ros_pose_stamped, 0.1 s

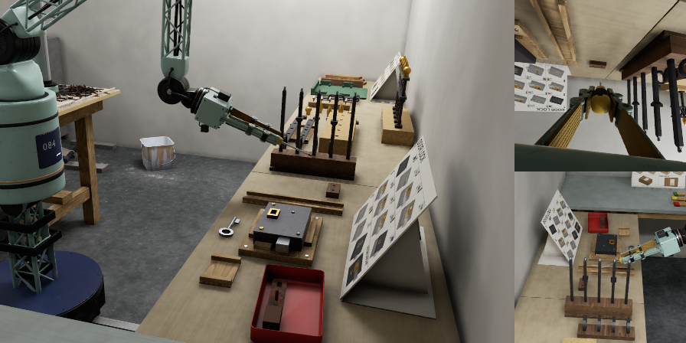R 891 70 936, 91 15 -39, -12 99 8, 31. Base. Camera 1167 -1349 1362, -20 91 -35, 97 23 4
pose: {position: {x: 0.8911, y: 0.0702, z: 0.9362}, orientation: {x: -0.029, y: 0.833, z: 0.068, w: 0.549}}
gripper: {position: 0.0306}
base: {forward: 0.0000, left: 0.0000, turn_left: 0.000}

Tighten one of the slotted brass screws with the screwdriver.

pose: {position: {x: 0.8917, y: 0.0653, z: 0.9672}, orientation: {x: -0.014, y: 0.867, z: 0.063, w: 0.493}}
gripper: {position: 0.0004}
base: {forward: -0.0001, left: 0.0000, turn_left: 0.000}
